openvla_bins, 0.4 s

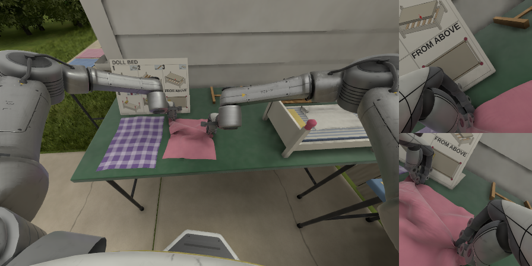R 51 -4 707, -16 64 75, -5 -77 64, 0, tips 18 49 132, 25 58 135, 6 55 134, -11 51 131. L -148 -83 815, 8 62 78, 5 78 -62, 0, tips 18 -46 131, 24 -59 134, 6 -59 134, -11 -58 131. Base. Head 6 48. Camera 568, 0 -67 -75

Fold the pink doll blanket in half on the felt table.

128 128 128 128 128 128 0 128 128 128 128 128 128 128 128 128 128 128 128 128 124 130 128 128 128 0 127 131 129 128 127 129 128 128 128 128 129 128 128 128 128 128 128
